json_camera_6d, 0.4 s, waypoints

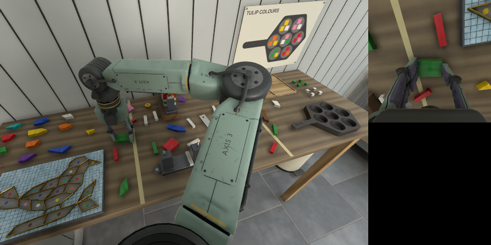R -223 47 611, 0 71 71, -99 9 -9, 49. Base. Camera 487, 0 -71 -71
{"arm": {"position": [-0.223, 0.047, 0.611], "rotation": [0.128, 0.703, -0.700, -0.992, 0.090, -0.091], "gripper": 0.049}, "base": [0.000, 0.000, 0.000]}

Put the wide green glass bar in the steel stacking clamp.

{"arm": {"position": [-0.207, 0.017, 0.569], "rotation": [0.028, 0.710, -0.704, -1.000, 0.019, -0.020], "gripper": 0.043}, "base": [0.000, 0.000, 0.000]}
